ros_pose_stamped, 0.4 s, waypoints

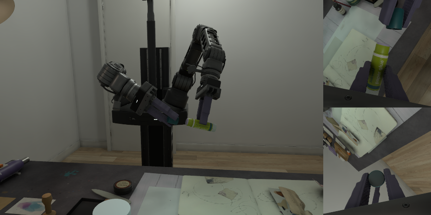R 688 195 188, 4 82 -57, -52 -47 -71, 29. L 667 294 174, 51 -18 -84, -83 -33 -44, 28. Camera 1437 269 378, -97 -14 -19, -14 99 -2
right_pose: {position: {x: 0.6883, y: 0.1949, z: 0.1876}, orientation: {x: -0.851, y: 0.248, z: 0.110, w: 0.449}}
right_gripper: {position: 0.0286}
left_pose: {position: {x: 0.6672, y: 0.2937, z: 0.1744}, orientation: {x: -0.771, y: 0.571, z: -0.271, w: 0.083}}
left_gripper: {position: 0.0277}

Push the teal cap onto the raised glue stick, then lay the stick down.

right_pose: {position: {x: 0.6863, y: 0.2129, z: 0.1851}, orientation: {x: -0.847, y: 0.250, z: 0.113, w: 0.455}}
right_gripper: {position: 0.0000}
left_pose: {position: {x: 0.6661, y: 0.2912, z: 0.1737}, orientation: {x: -0.731, y: 0.623, z: -0.264, w: 0.092}}
left_gripper: {position: 0.0000}
